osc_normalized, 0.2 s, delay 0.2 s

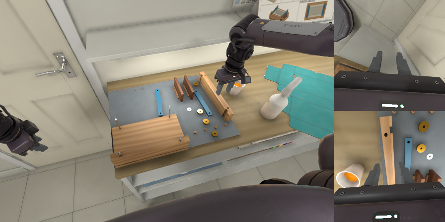R 542 -406 120, 1 0 -100, -6 100 0, 42. L 469 328 150, 18 0 -98, 85 50 15, 32. Base. Head -16 54. Camera 127 -21 660, 56 -16 -81, -28 -96 0

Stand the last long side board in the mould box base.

[0.003, 0.002, -0.092, -0.001, 0.000, -0.007, 0.24, 0.000, 0.000, 0.000, 0.000, 0.000, 0.000, 0.43, 0.000, 0.000, 0.000, 0.000, 0.000]
